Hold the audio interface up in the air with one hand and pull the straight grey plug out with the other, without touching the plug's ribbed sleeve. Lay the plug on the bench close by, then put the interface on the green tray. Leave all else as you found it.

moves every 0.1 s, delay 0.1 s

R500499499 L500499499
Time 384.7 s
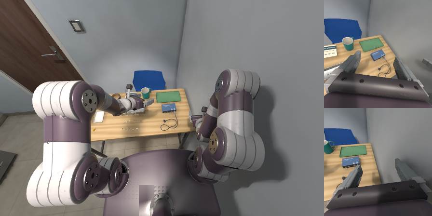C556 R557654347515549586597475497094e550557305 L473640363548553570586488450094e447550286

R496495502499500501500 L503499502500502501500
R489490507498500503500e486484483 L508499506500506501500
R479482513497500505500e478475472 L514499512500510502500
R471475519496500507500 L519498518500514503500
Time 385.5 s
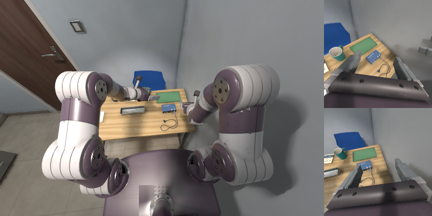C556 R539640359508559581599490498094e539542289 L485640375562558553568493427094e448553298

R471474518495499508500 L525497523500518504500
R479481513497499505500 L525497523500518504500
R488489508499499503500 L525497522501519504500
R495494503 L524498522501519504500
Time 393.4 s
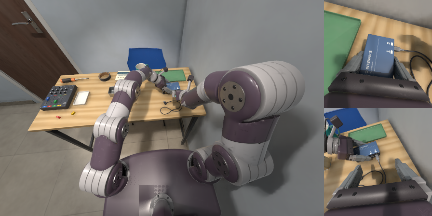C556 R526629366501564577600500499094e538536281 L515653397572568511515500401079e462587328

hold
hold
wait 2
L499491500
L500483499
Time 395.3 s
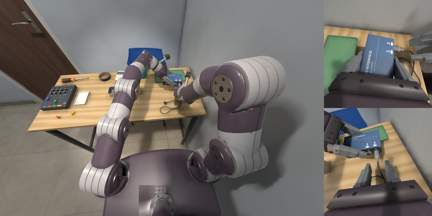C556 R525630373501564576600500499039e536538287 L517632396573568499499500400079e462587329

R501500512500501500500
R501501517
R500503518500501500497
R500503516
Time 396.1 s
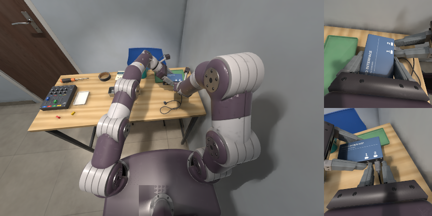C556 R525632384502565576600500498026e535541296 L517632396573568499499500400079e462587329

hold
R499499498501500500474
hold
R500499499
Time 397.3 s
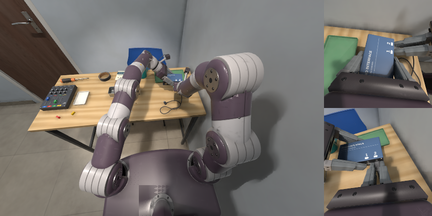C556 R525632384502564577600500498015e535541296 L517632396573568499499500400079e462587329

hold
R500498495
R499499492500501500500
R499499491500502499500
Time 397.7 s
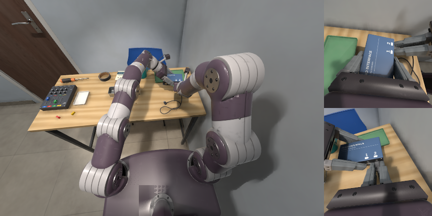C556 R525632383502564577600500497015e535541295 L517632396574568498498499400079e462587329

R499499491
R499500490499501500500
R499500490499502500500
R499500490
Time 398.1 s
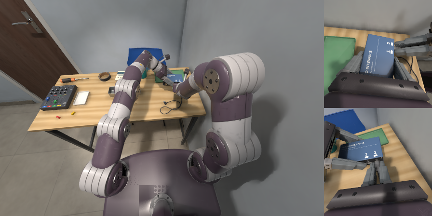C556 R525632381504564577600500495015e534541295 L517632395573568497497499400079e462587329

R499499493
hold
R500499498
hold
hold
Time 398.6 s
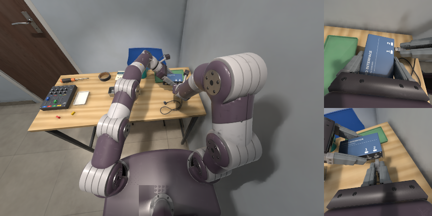C556 R525632379505564576600500494015e534540293 L517632396573568499499500400079e462587329

R499505495499500501500
R500512492498500501500
R502521496493500500500
R503528502489500500500
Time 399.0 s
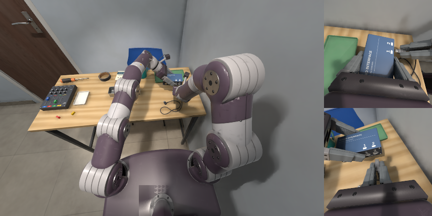C556 R525635377504565575600500494015e534541294 L517632396573568499499500400079e462587329

R503531505487500501500
R504530505487501501500
R503524503489501501500
R502517502493500501500
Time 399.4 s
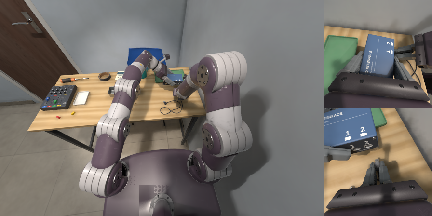C556 R526649380504579561600500493015e533545304 L517632396573568499499500400079e462587329

R501513500
R500510499
R499505498500500500500
R499500499500500500540
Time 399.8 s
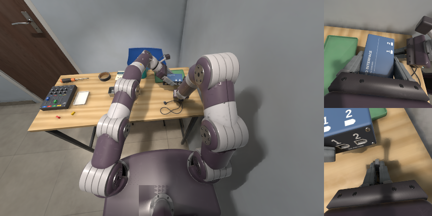C556 R527655380504582557600500494015e533549309 L517632396573568499499500400079e462587329

R499499499500500500540
R500499499500500500539
hold
hold
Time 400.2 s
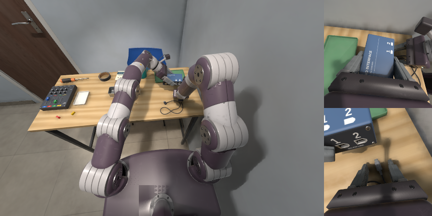C556 R526655380503582557600500494057e533549309 L517632396573568499499500400079e462587329

hold
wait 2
R500489499 L497499505502498500500
R500478498501500500500 L495499513505495501500
R499468495505499499500 L492500523508491502500
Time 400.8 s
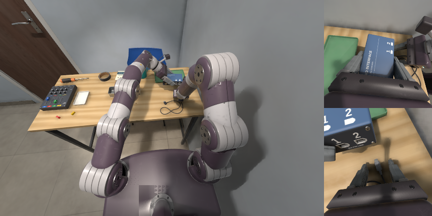C556 R527653380503582557600500494059e533548309 L517632397573568500500501400079e462587329

R499463492510498499500 L490501530510488502500
R499462488514498499500 L488501535511486502500
R499465487515498499500 L488501537512486502500
R499474489512498499500 L488503537512486502500
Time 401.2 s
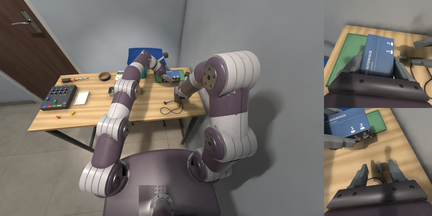C556 R526639377503574567600500496059e535541296 L513633409569569520515513402079e461588330

R499483493508498500500 L488506535511486502500
R499492497504499500500 L489511532510487502500
R499496499 L491515528510489502500
L493515522508491501500
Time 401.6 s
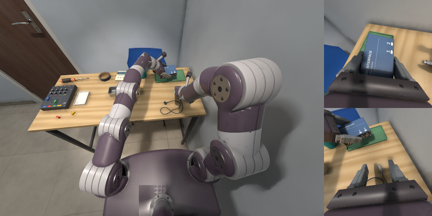C556 R526631374501564576600500498059e536539288 L508637424561567543533528410079e461594331

L494511515506493501500
L497504507
L499500501
hold
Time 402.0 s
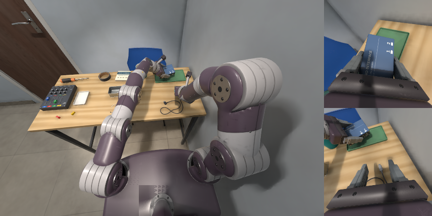C556 R526631374502564576600500498059e536539287 L506642431555564554541536416079e462599332

R500499499
L499499499
L500503499
L500507499
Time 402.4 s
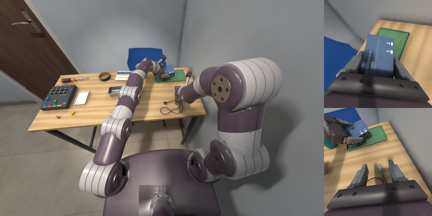C556 R526631374502564576600500498059e536539288 L506643432555564554541536416079e462600332

L500509499
L499509500
L499509500
L499508499
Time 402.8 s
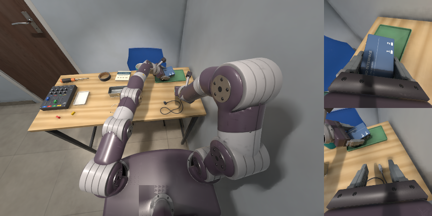C556 R526631374502564576600500498059e536539288 L506647432555564554540536416079e462603333

L500504499
hold
hold
hold
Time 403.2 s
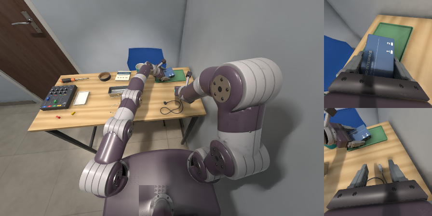C556 R526631374502564576600500498059e536539288 L506649432555564554541536416079e462606333

L499499499500500500510
hold
L499499499
L499500500500500500505
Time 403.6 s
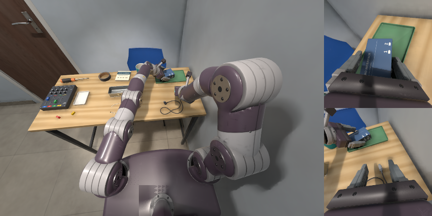C556 R526631374502564576600500498059e536539288 L506649433555564554540536416089e462607333

hold
L498499500
L497492498501500500500e499480498
L496483495e498461497
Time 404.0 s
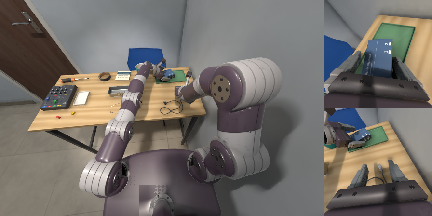C556 R526631374502564576600500498059e536539288 L505649433555564554541536416094e462610334

L496475491e498456494
L495471489
L496470484
L497468481
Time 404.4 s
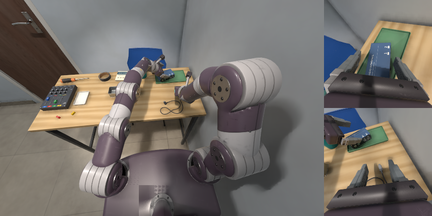C556 R526631374502564576600500498059e536539288 L504639430555563554541537416094e461593331

L500466476
L501466475
L501473479
L500482486
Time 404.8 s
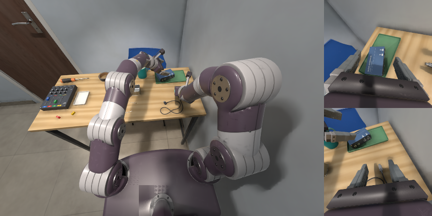C556 R526631374502564576600500498059e536539288 L503625421555563555541537417094e460574324

L500491493
L500496497
hold
hold
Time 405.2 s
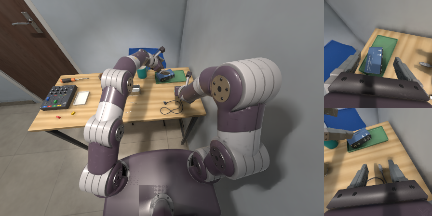C556 R526631374502564576600500498059e536539288 L504622418555563554541536416094e460569320

hold
hold
hold
hold
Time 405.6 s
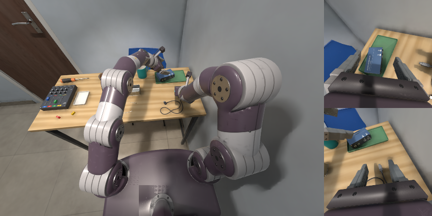C556 R526631374502564576600500498059e536539288 L504622418555563554541536416094e460569321

hold
hold
hold
hold
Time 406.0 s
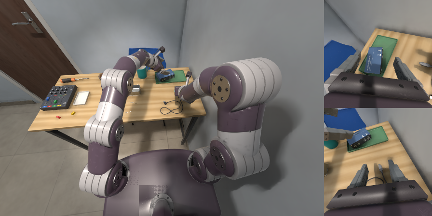C556 R526631374502564576600500498059e536539288 L504622418555563554540536416094e460569321

done
